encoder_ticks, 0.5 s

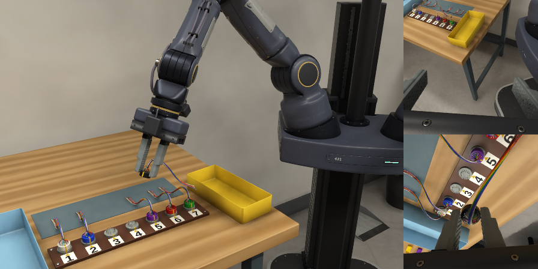R joints 57 25 29 96 -54 35 14, 467 -531 149, 33 -26 -91, 25 95 -18, 24. L joints -6 18 -8 102 38 77 51, 399 77 307, -17 -81 -57, -92 34 -19, 110. Torso joints 527. Camera 1205 -299 520, -92 -14 -36, -15 99 0
2692,2331,2380,3139,1437,2450,2202,24,1977,2257,1961,3204,2476,2921,2623,110,527

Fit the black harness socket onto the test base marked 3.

2715,2433,2467,2964,1486,2649,1870,0,1977,2257,1961,3204,2476,2921,2623,110,527
